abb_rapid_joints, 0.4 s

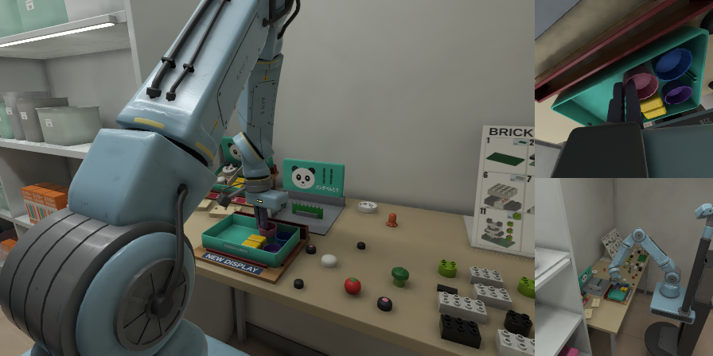R joints 1 40 22 116 -43 39 50, 499 103 49, -2 -8 -100, -26 -96 8, 3. Torso joints 523. Base. Camera -58 -221 367, 84 46 -30, 47 -88 -3
MoveAbsJ [1.3,39.6,21.7,115.6,-43.3,39.2,50.1], vmax, fine, tool0;
g_MoveTo 2.9;
Set_torso [523.0];
Set_base [0.0,0.0,0.0];

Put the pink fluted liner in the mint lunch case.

MoveAbsJ [1.1,41.8,21.4,115.6,-45.6,37.2,53.1], vmax, fine, tool0;
g_MoveTo 0.0;
